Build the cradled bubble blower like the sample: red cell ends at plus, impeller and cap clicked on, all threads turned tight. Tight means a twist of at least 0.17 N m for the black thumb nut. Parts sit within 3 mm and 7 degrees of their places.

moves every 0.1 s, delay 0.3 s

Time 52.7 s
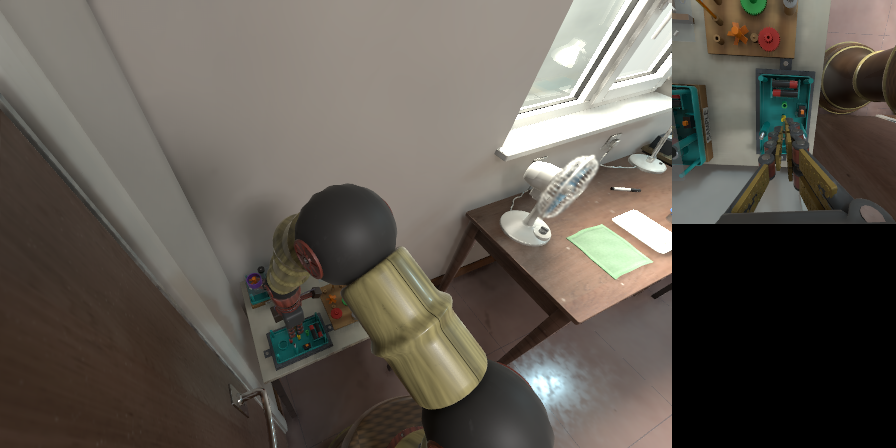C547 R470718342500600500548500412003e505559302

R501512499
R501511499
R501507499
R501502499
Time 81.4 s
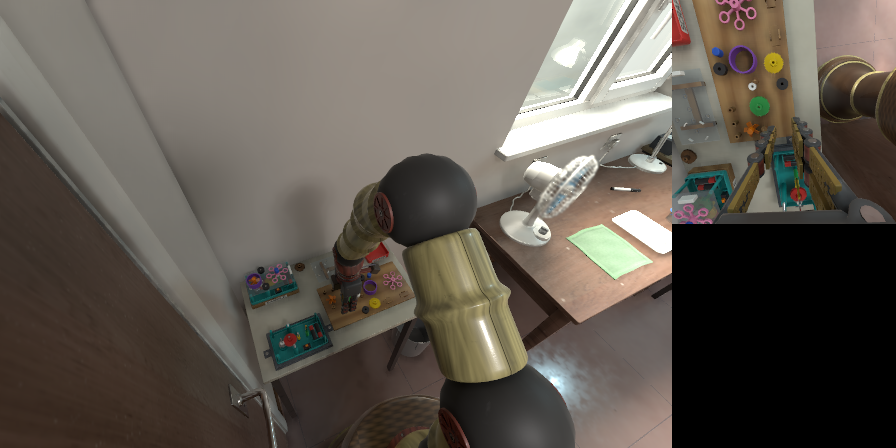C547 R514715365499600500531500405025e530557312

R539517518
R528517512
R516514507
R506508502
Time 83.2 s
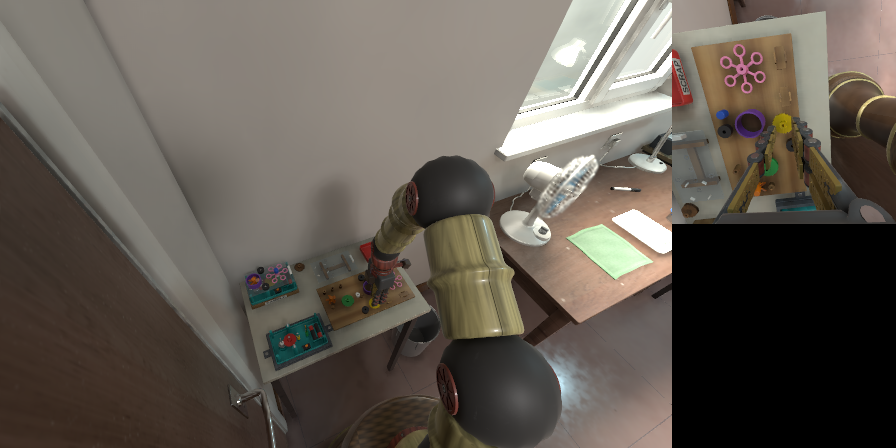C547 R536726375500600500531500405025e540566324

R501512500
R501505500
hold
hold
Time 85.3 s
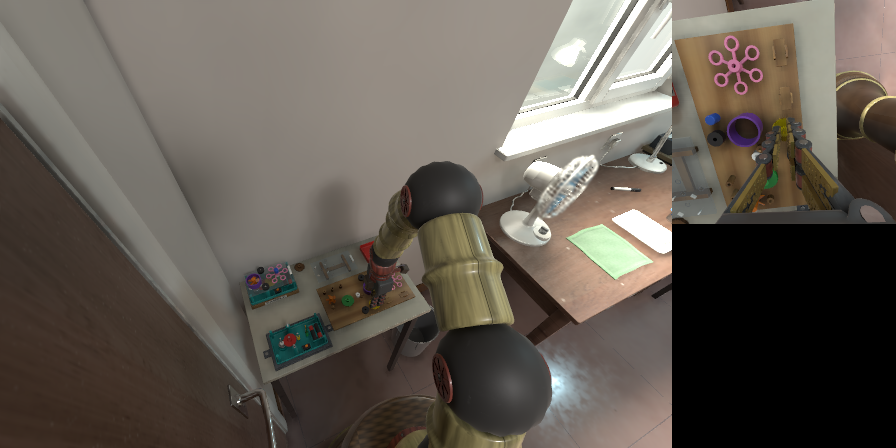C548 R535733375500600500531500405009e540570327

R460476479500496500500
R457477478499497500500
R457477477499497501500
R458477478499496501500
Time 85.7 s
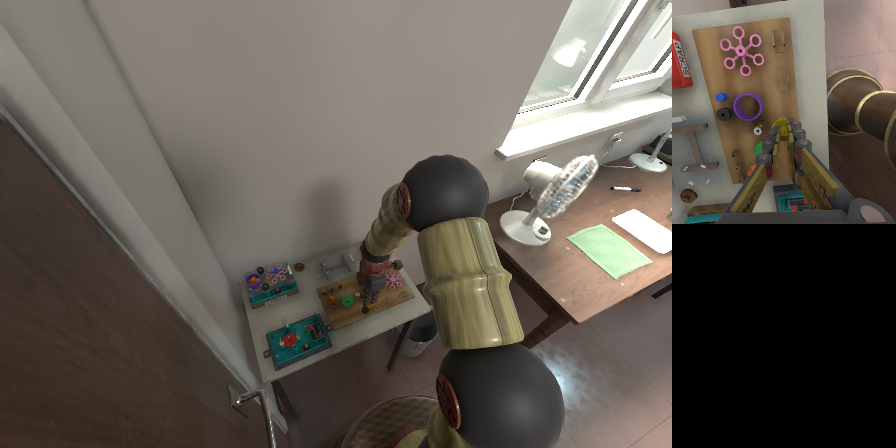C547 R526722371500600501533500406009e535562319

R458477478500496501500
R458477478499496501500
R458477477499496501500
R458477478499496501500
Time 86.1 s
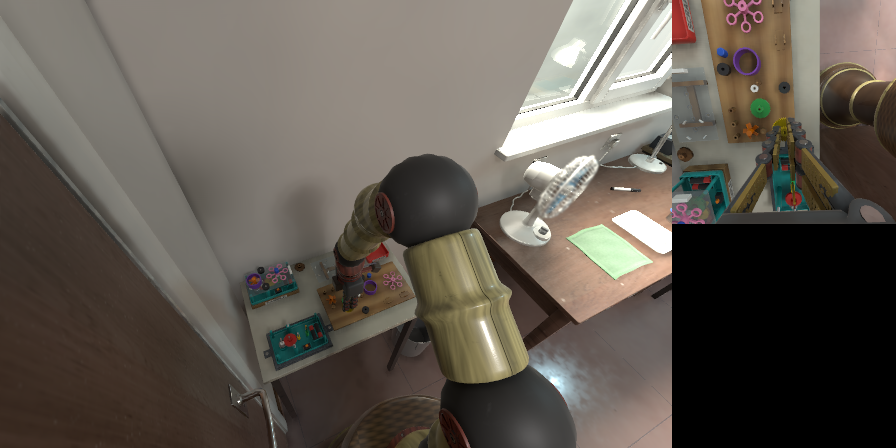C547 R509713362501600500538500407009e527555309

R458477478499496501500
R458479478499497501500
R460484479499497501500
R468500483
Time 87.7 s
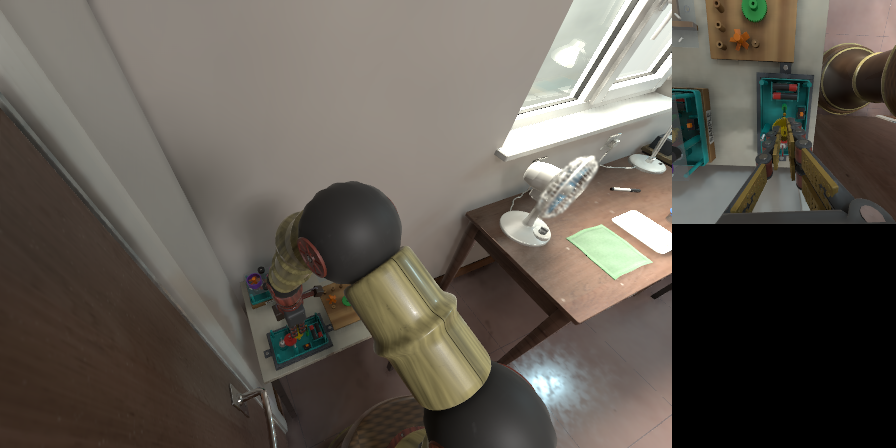C547 R471716343500600500547500412008e507558301

hold
R501498500
hold
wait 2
R502501499
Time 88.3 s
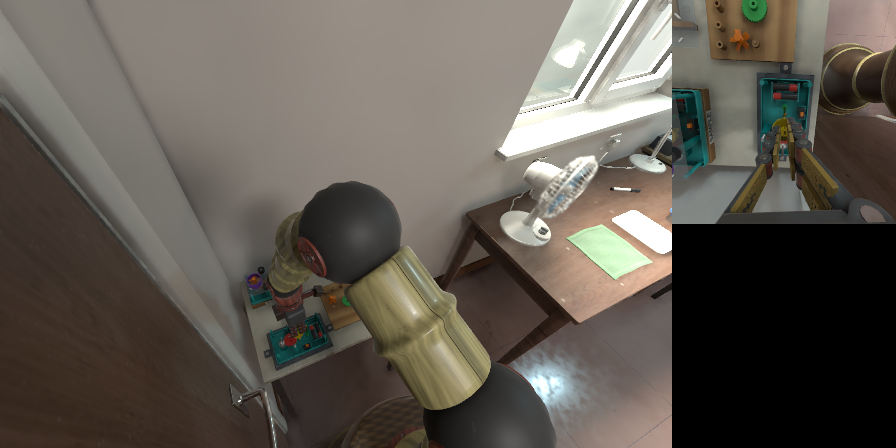C547 R471717343500600500547500412008e506558301

R502505499
R501507499
R501507499
R501510499
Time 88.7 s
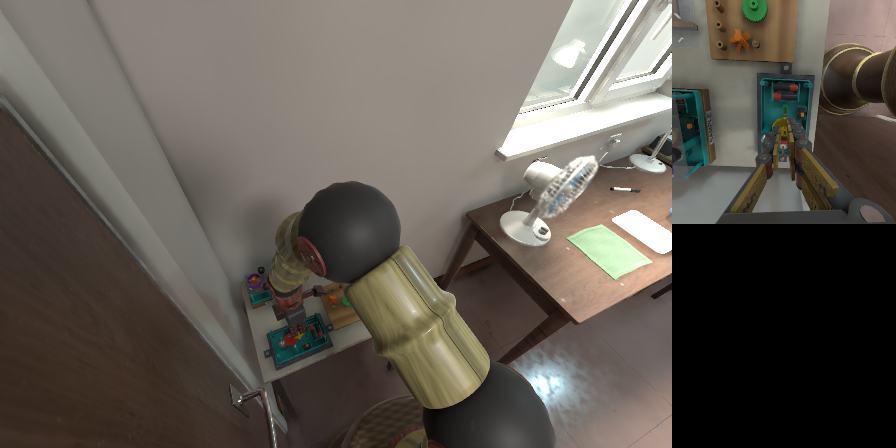C547 R471717343500600500547500412008e506558301

R501514499
R501513499
R501509500
R501503500
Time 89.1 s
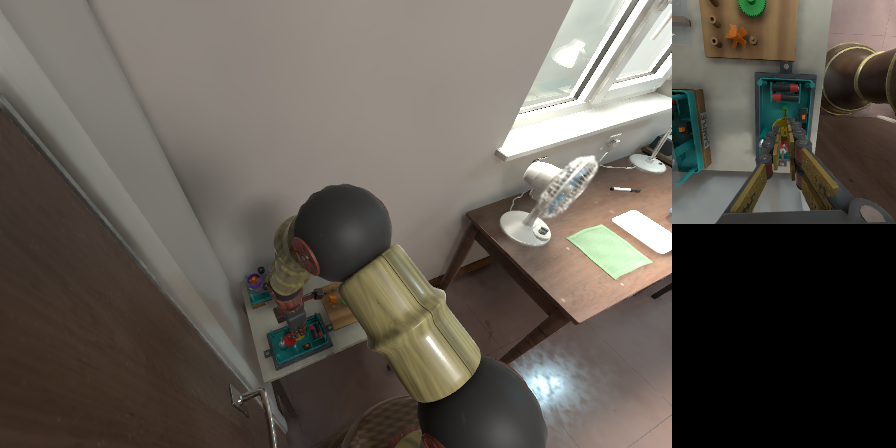C547 R471723343500600500547500412008e504562304

hold
hold
R502500499500500500511
hold
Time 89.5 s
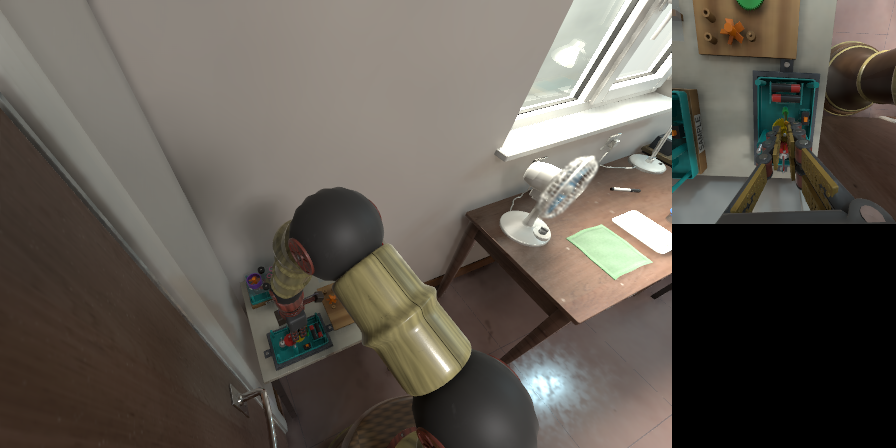C547 R471725343500600500547500412008e503563306

hold
hold
hold
hold
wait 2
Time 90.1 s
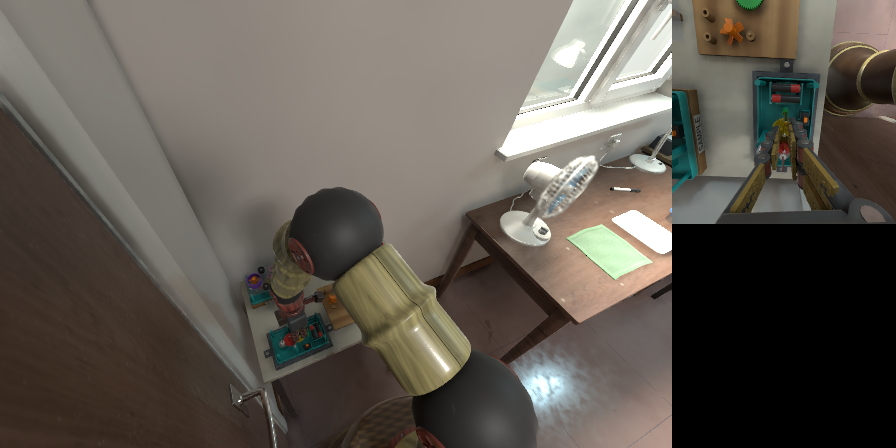C547 R471725343500600500547500412016e503563306

hold
hold
R502488499
R503474500500500500505
R506459504
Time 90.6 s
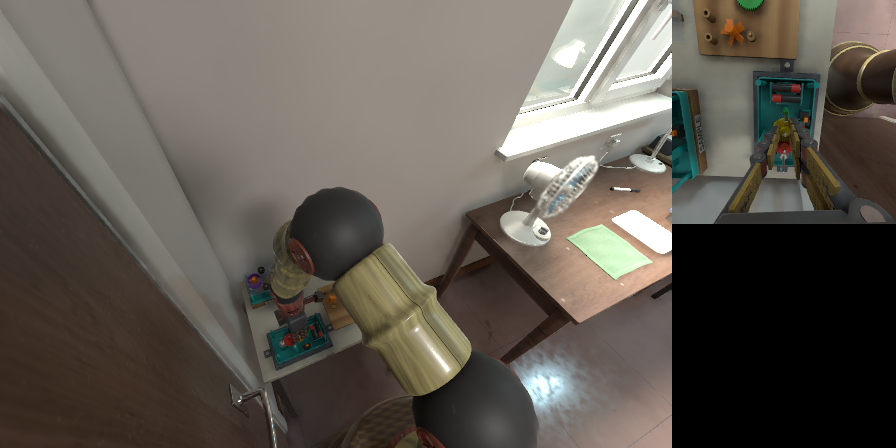C547 R471725343500600500547500412019e503563306

R511454507
R519460514
R526474522
R534495528
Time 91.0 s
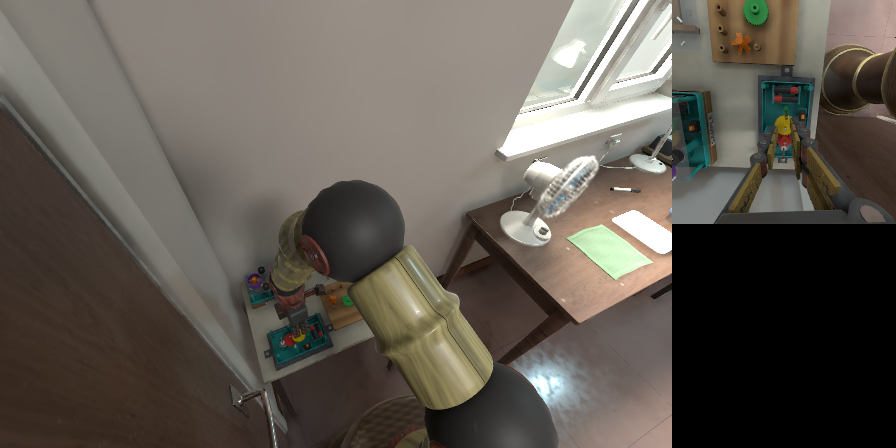C547 R474711345500600501547501412020e510554299

R537510531
R538520530
R538522530
R538523529
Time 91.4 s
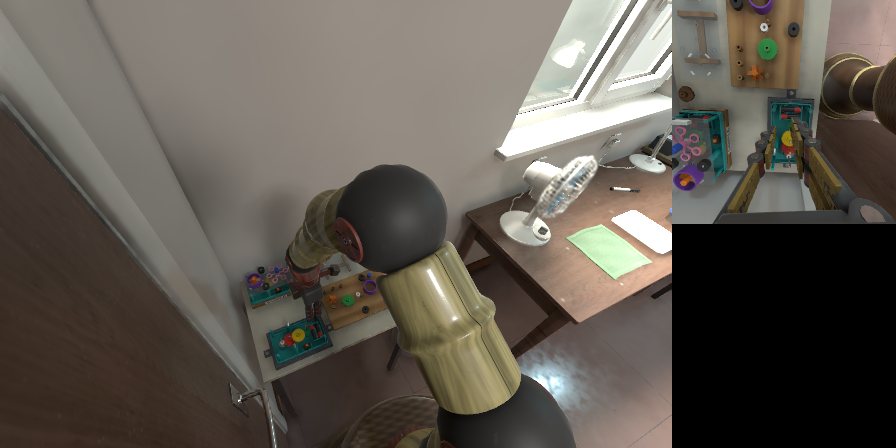C547 R486707356499600500547500412024e517553303

R537524529
R536524528
R533523525
R525518519
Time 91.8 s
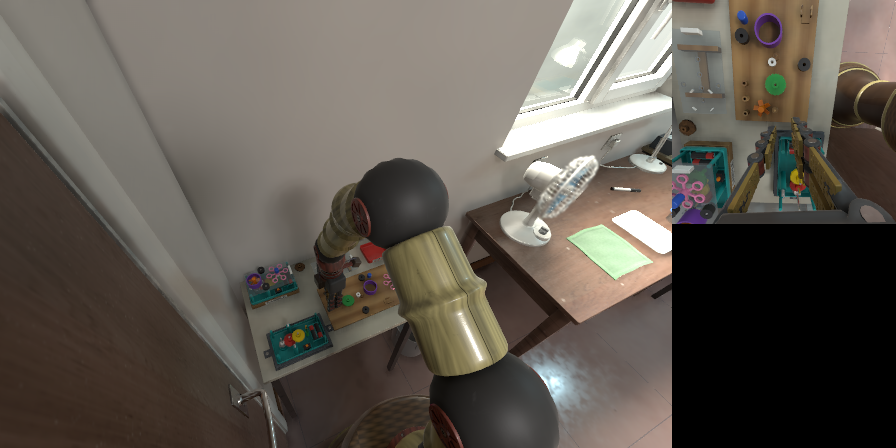C547 R499716367499600500547500412024e521558312

R516512512
R508505505
hold
R501499499500500500500
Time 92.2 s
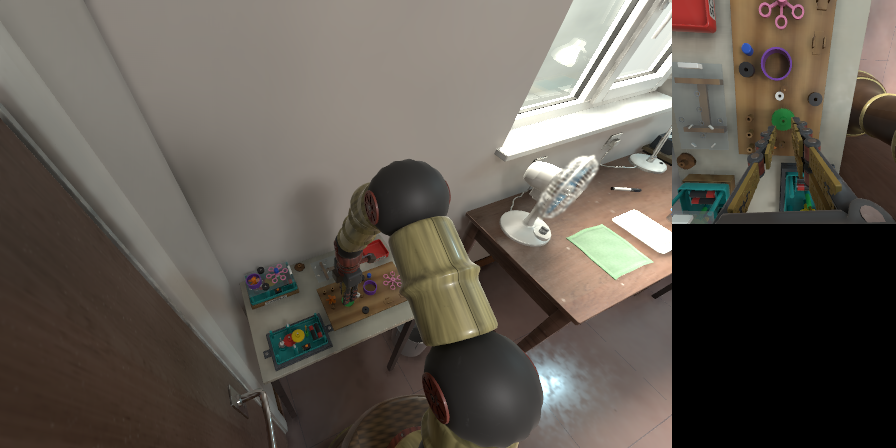C548 R511725376500600500547500412024e526566322

hold
hold
R501505499
R500512498
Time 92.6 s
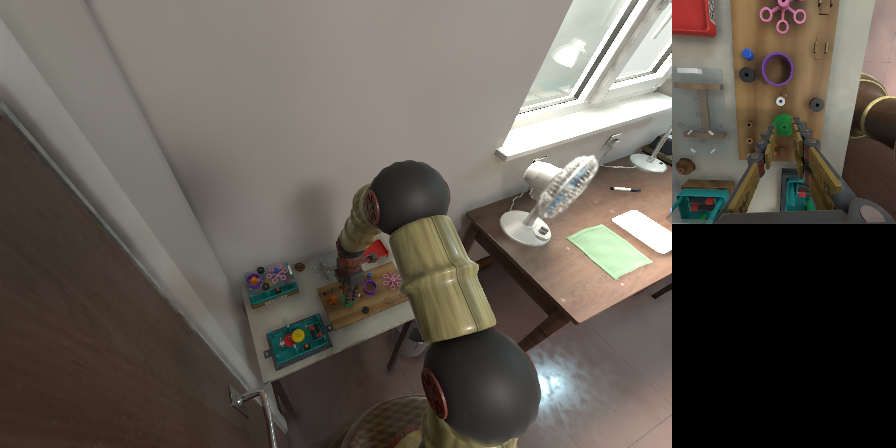C547 R512726377500600500547500412024e527568324

R500514498
R501509499
R501503500
hold
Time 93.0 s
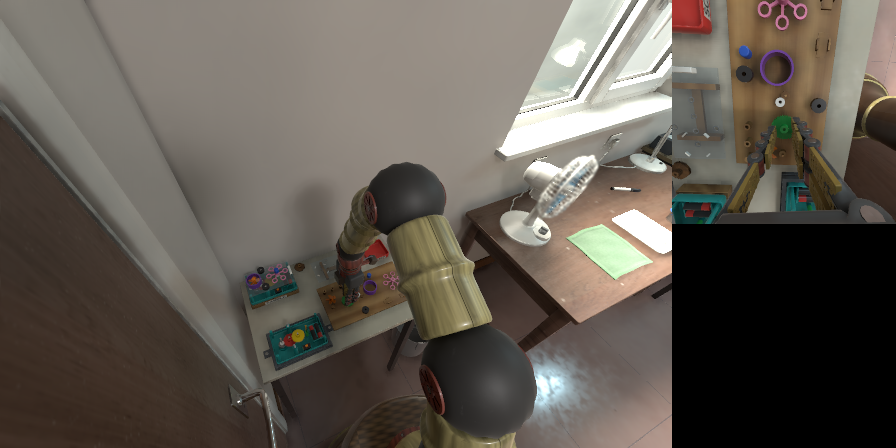C547 R512730377500600500547500412024e526569326

hold
R501499499500500500476
hold
hold
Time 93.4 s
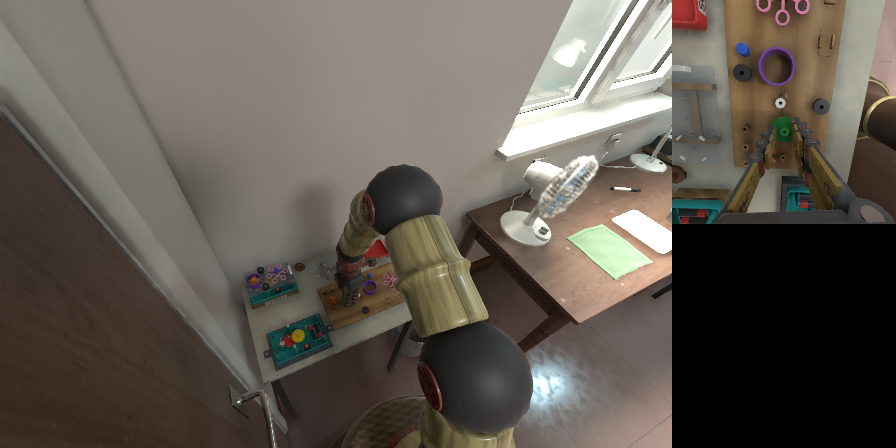C547 R512732377500600500547500412024e526571327

R501498499
hold
hold
hold
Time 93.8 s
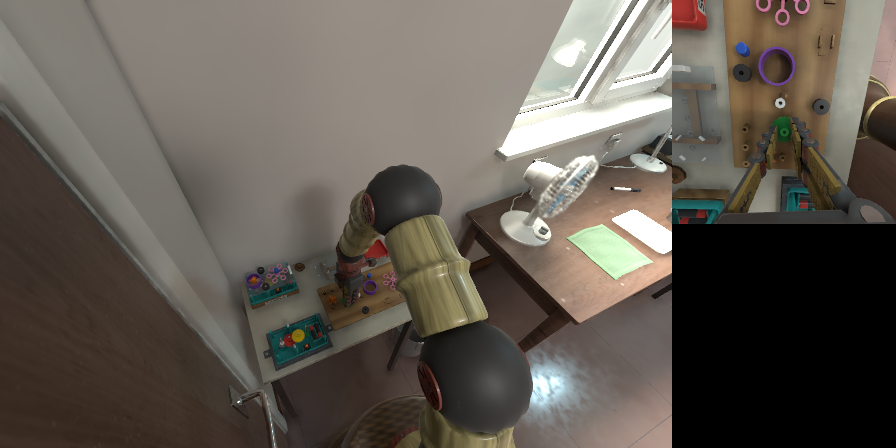C547 R512732377500600500547500412014e526571327

hold
hold
hold
hold
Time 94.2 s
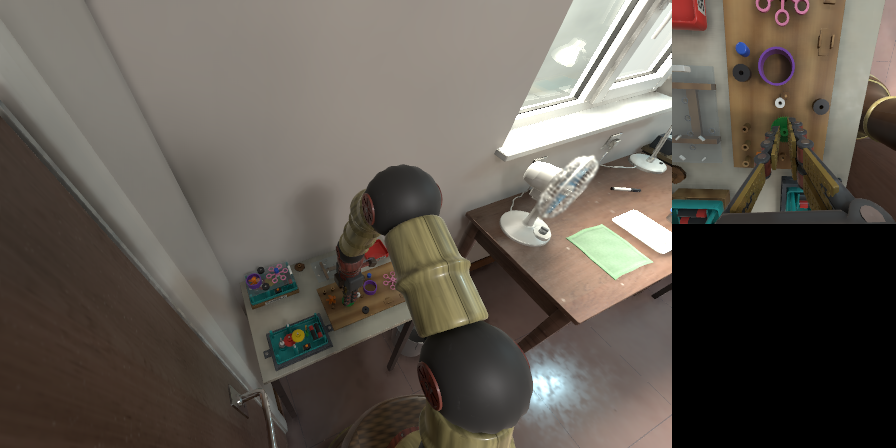C547 R512732377500600500547500412011e526571327

hold
R501490499
R500481498
R494470493
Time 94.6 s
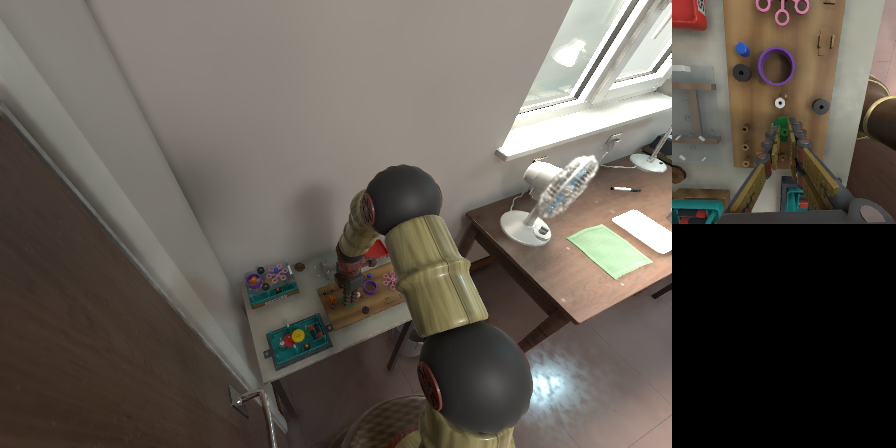C547 R512732377500600500547500412011e526571327

R487465486
R478466479
R471473473
R468480469
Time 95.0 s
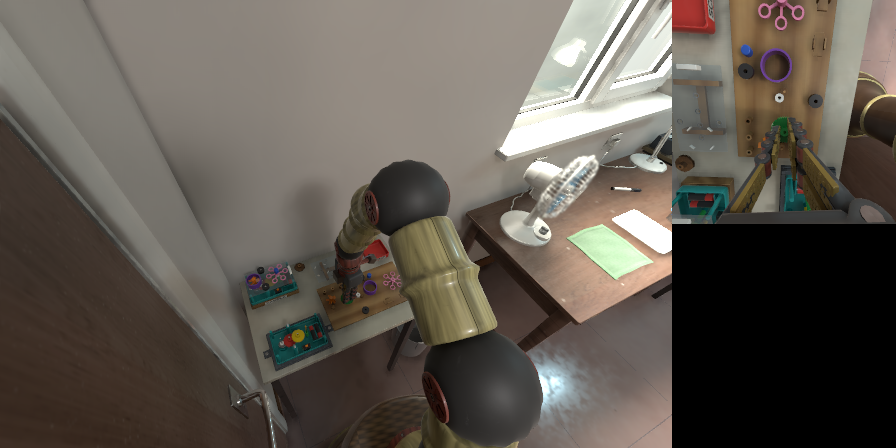C548 R509721374500600500547500412011e526564319

R466483468
R466485467
R466487466
R467490468
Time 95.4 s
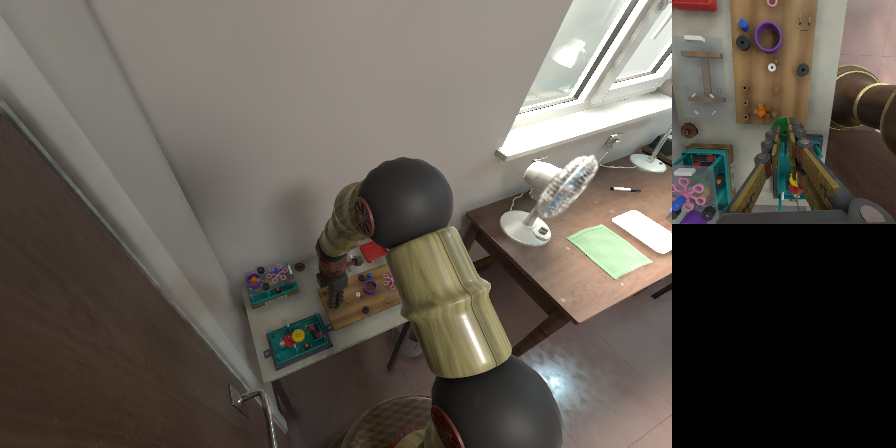C547 R498713364501600500547500412011e522558311

R470493471
R477498478
R486501486
R495502493
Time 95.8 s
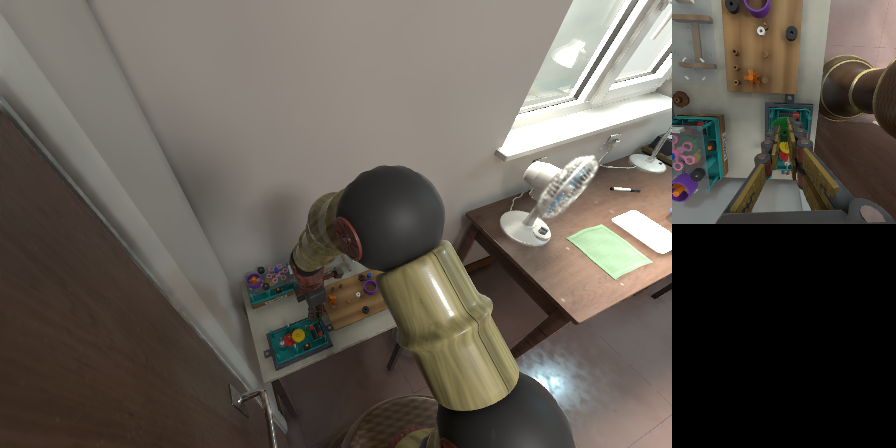C547 R482708349500600500547500412011e515553300

hold
hold
hold
R501502499
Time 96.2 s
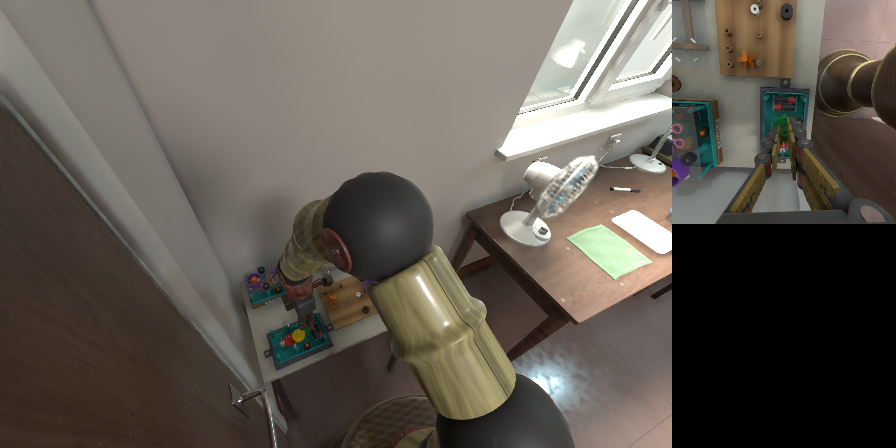C547 R478709346500600500547500412011e513553299

R501505500
R502507500
R502507500
R501511499501500500500
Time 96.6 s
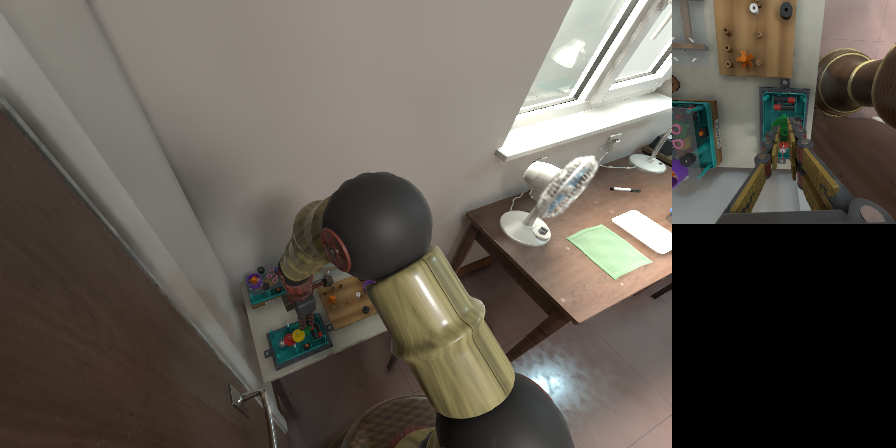C547 R478710346500600499547500412011e512554300

R501516499
R501520499
R501521499
R501516499
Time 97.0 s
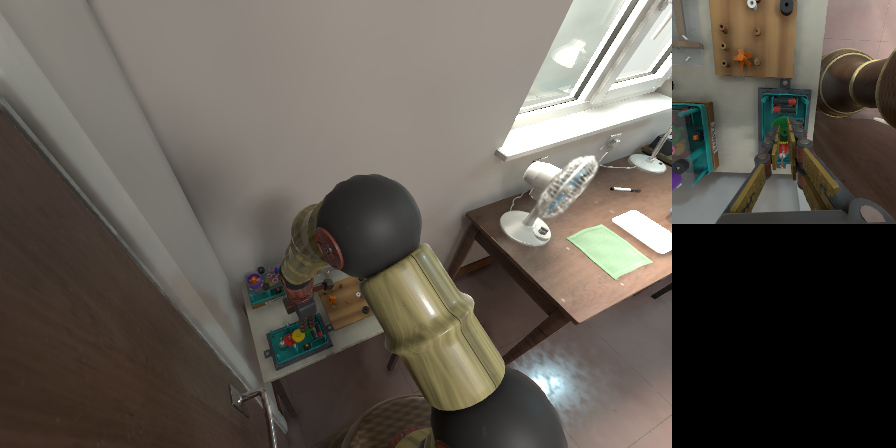C547 R478715346500600500547500412011e511556302

R501510499
R501503499
Re496502508
hold
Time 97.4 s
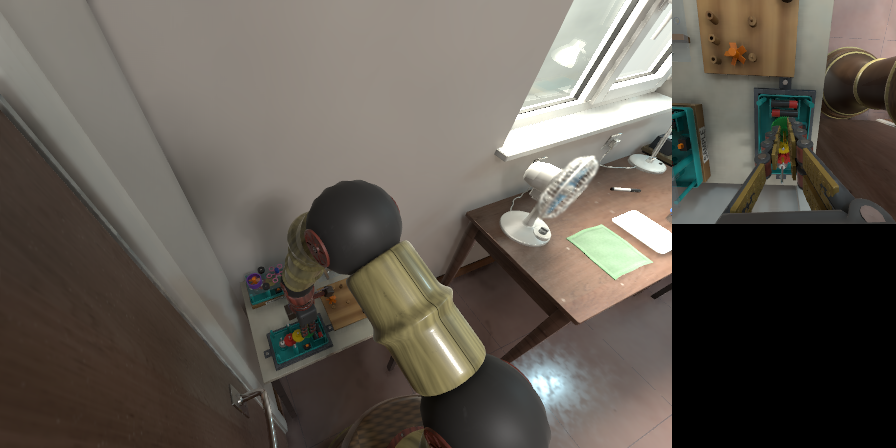C547 R478723346500600500547500412011e508561306

hold
R501500500500500500510
hold
hold
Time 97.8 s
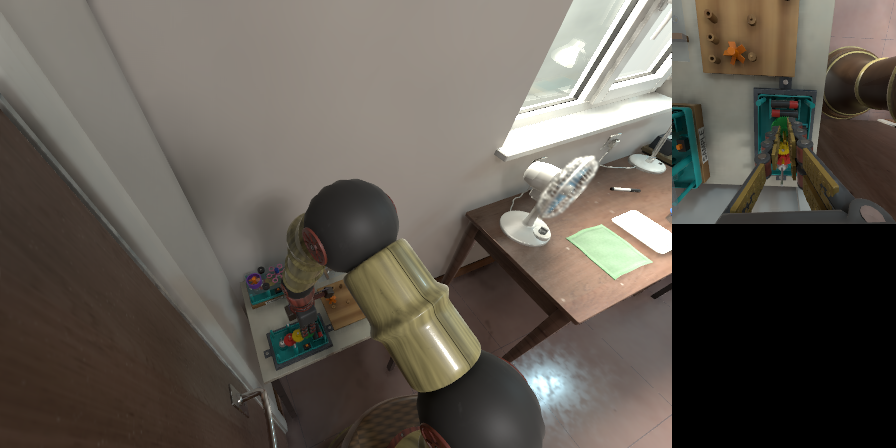C547 R478724346500600500547500412011e507561307

hold
R501499499
hold
hold
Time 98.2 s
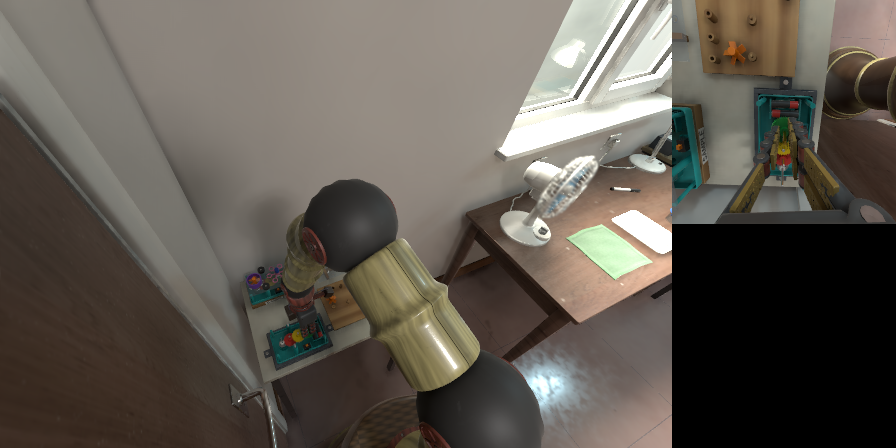C547 R478724346500600500547500412016e507562307

hold
R502488499
R502475501500500500540
R503460506500500500540
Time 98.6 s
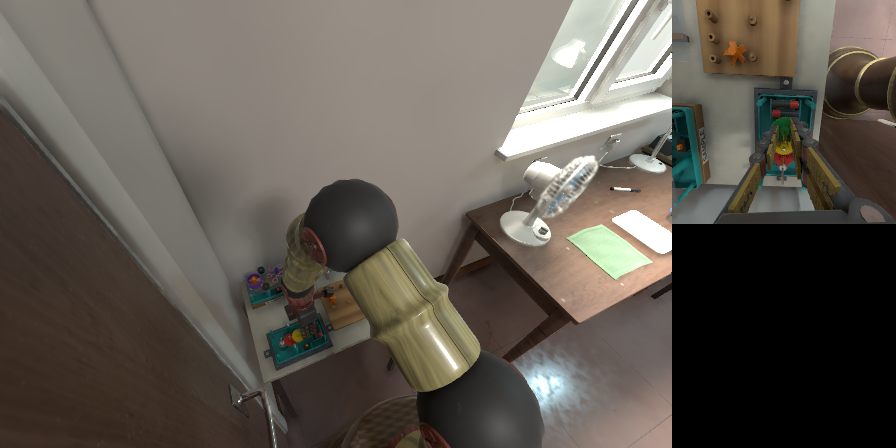C547 R478724346500600500547500412021e507562307

R505454513500500500540
R509458524500501500540
R512468534499501500540
R514484543499502500540
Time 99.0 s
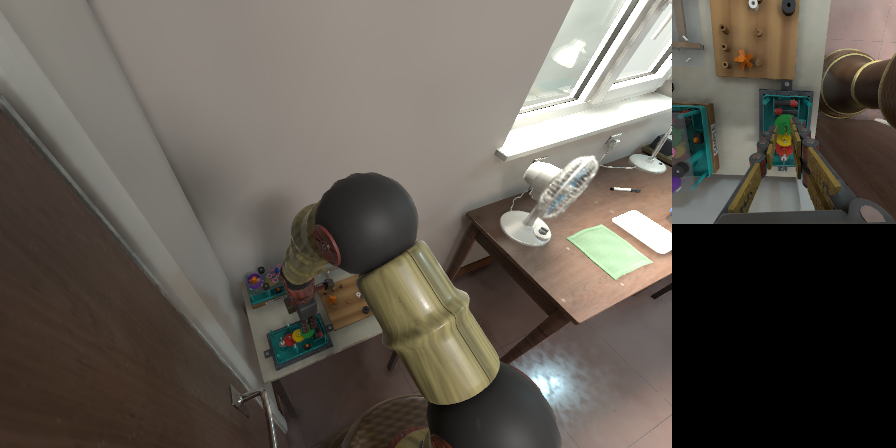C547 R479712348500600500547500412021e511556303

R515497548500502500540
R517507548500502499540
R517509548501502500540
R517511547501502500540
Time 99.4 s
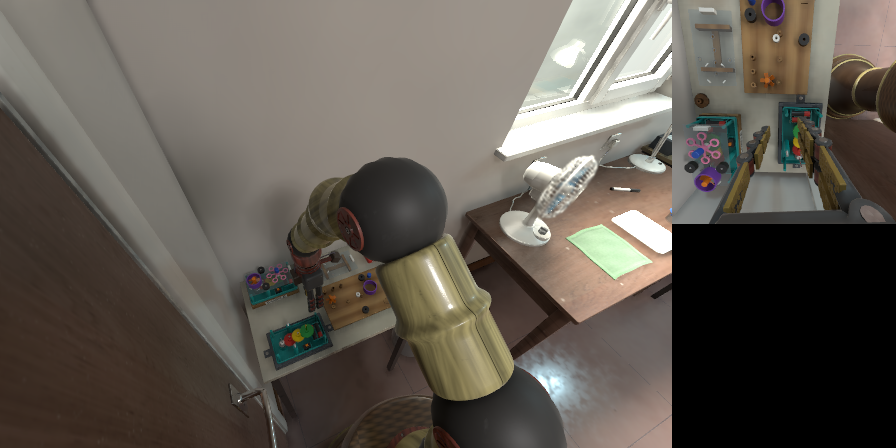C547 R483702363499600499545500411049e517552304

R517511547501502500534
R516512547501502500500
R516513547501502500500
R516515547502502500500
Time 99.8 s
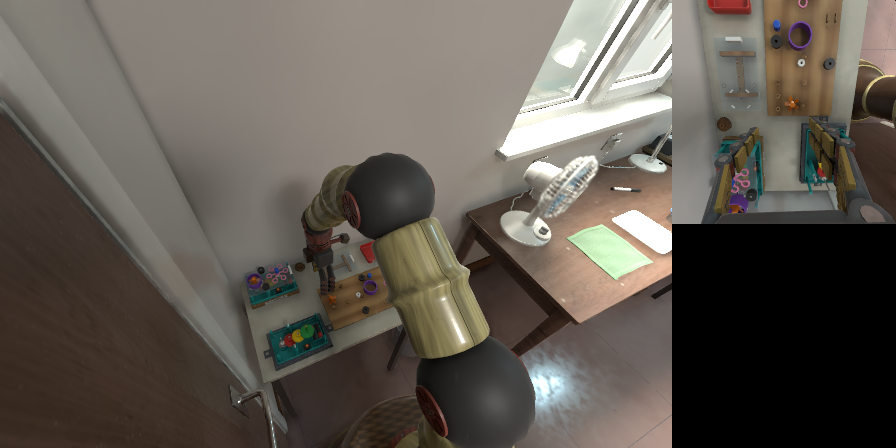C547 R490707383500600499543499410085e519559316

R515518545502502500500
R514524538501502500500
R511528530
R507525517
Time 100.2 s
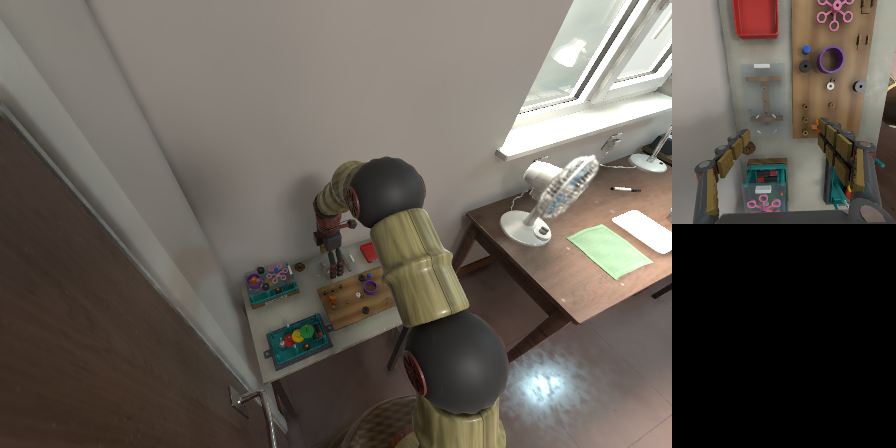C548 R496713403500600499540499409105e521570329

R503518507
R501508501
hold
hold
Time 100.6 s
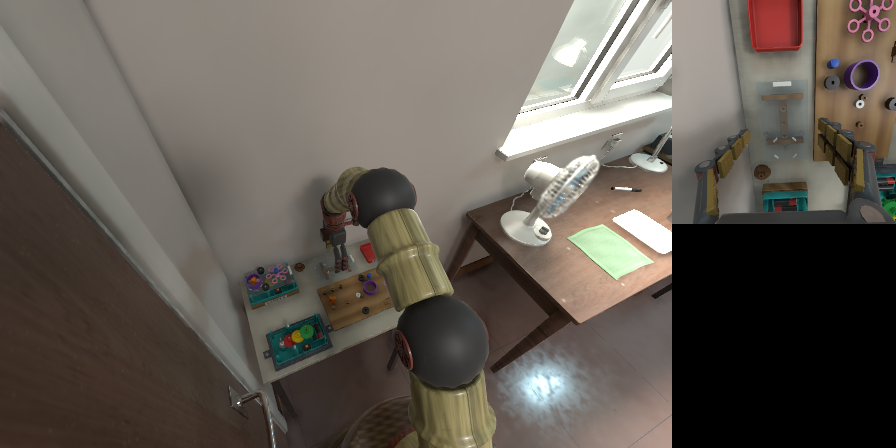C548 R500725414500600499539499408105e522583339

R500507497
R500515496
R500519496
R500517499
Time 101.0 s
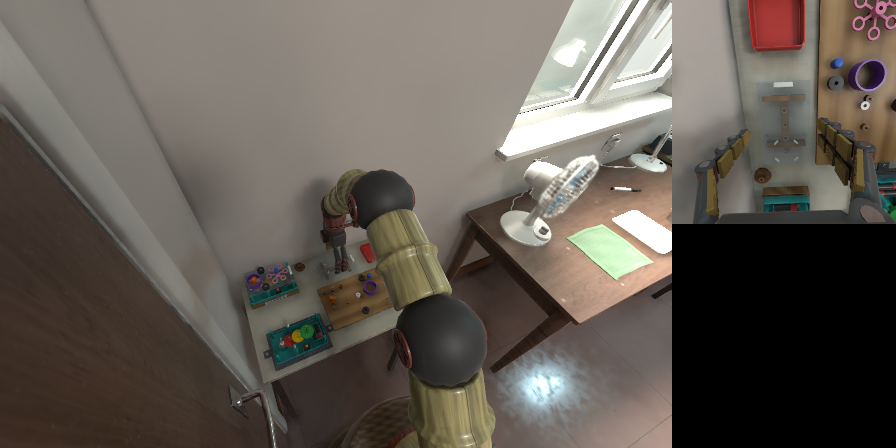C548 R499726414500600500539500408105e521585341

R501514499
R501509499
hold
hold
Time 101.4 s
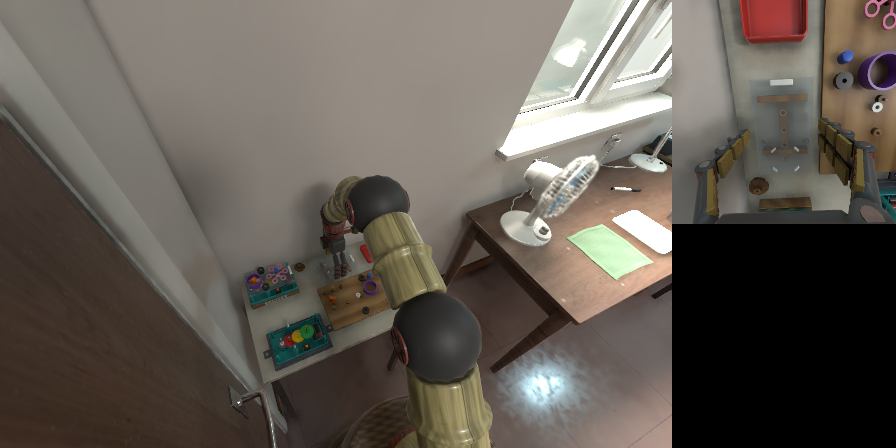C548 R499734413500600499539500408105e521589342

R501498499500500500475
hold
hold
hold
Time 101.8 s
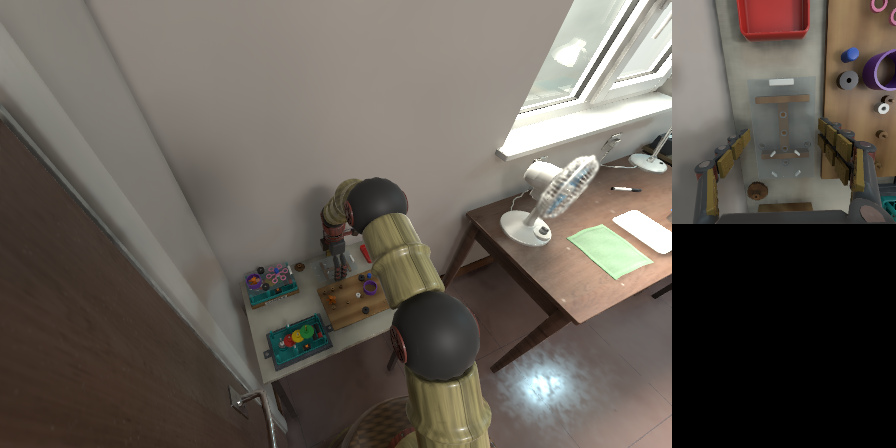C548 R499736413500600500539500408105e520590343

hold
hold
hold
hold
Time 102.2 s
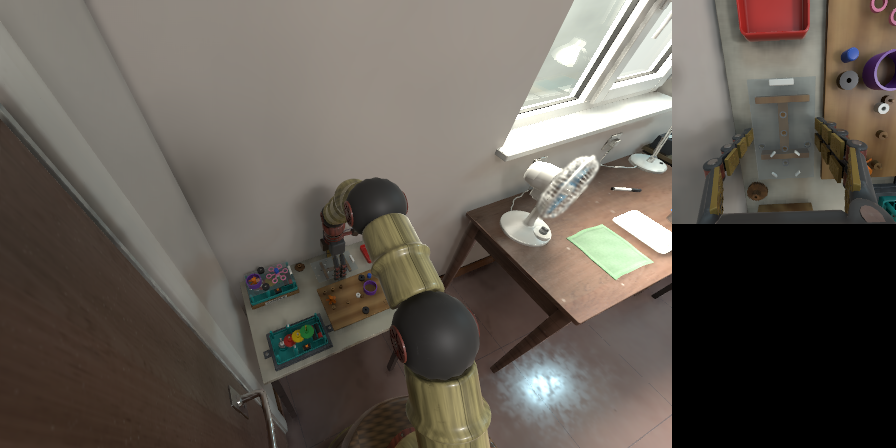C548 R499736413500600500539500408094e520591343

hold
hold
hold
hold
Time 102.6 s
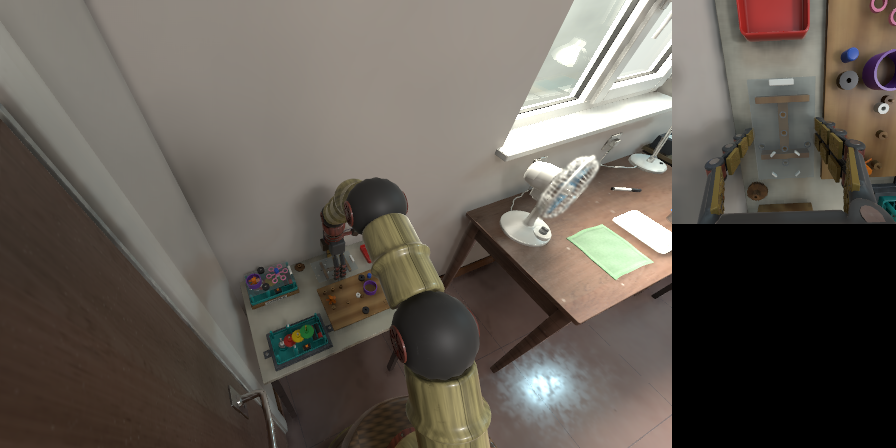C548 R499736413500600500539500408093e520591343

R501486498
R500473495
R495460487
R491458475
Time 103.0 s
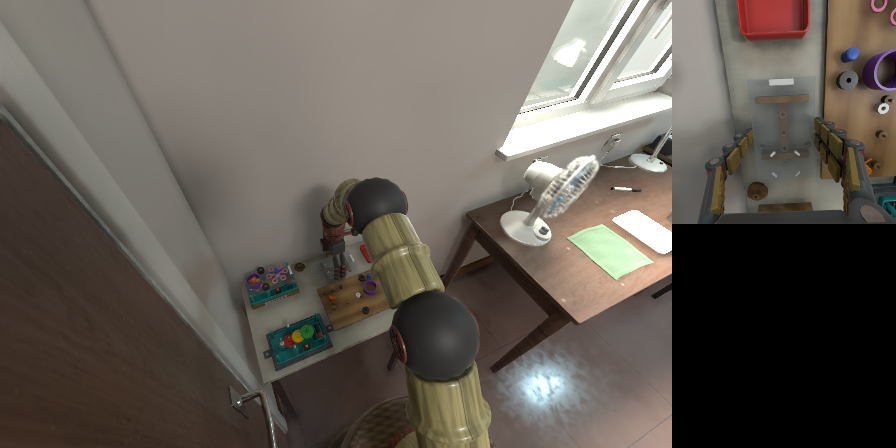C548 R499735413500600499539499408093e520589342

R486464463
R483474455
R482484451
R481489450499499500500
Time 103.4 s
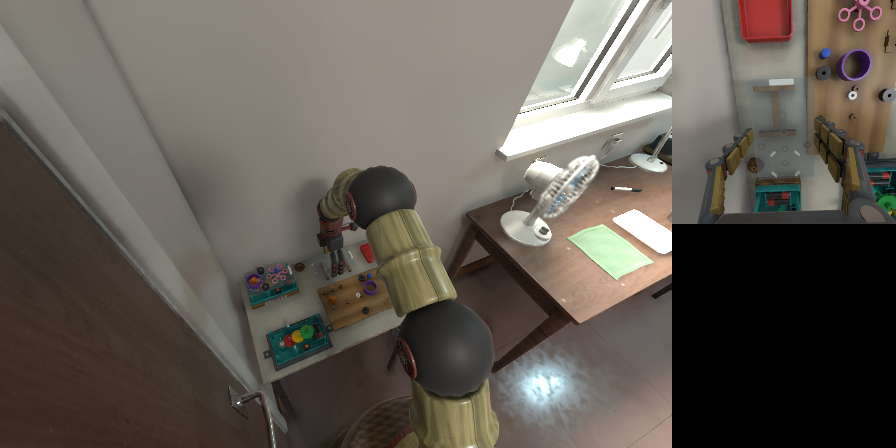C548 R495719404500600501539501408093e520575333

R481492449
R481492449
R482492449
R482492449
